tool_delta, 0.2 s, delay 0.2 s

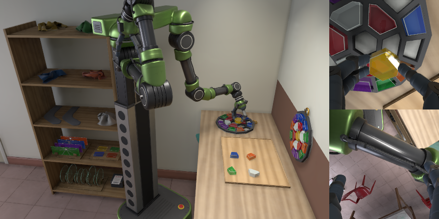R -143 289 1027, 0 100 0, 78 0 -62, 126, tips 0 -75 146, 12 74 147, -12 74 147. L 531 976 1714, 0 100 0, 60 -1 -80, 44, tips 0 31 145, 12 -30 146, -12 -31 147. Base. Camera 1855, -1 46 89, 100 2 0

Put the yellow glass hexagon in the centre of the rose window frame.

R500500500 L521454512500500503485t500489497i500509498m500509498 B500500500
